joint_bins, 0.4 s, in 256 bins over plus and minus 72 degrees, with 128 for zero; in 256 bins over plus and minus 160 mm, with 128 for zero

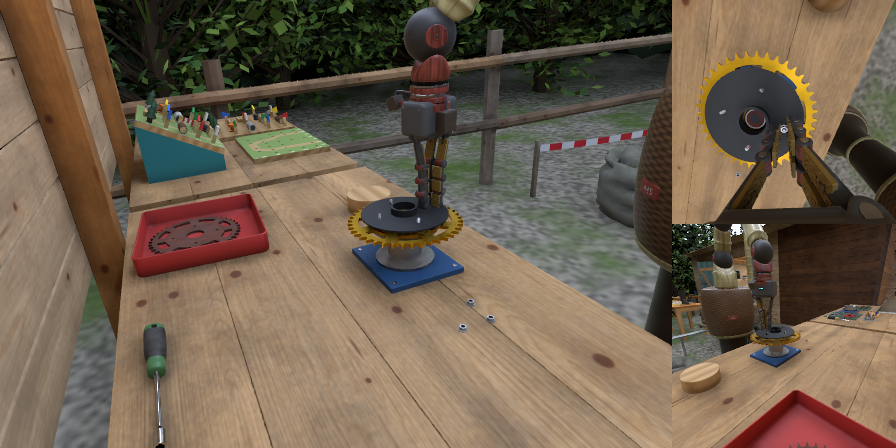R joints -9 29 36 77 0 36 -127, 643 99 126, 1 0 -100, -69 -72 0, 10. Torso joints 391. Base. Camera 715 882 435, 12 -90 -41, -99 -10 -8

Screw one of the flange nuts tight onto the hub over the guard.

128 128 128 128 129 127 127 0 128 128 128 128
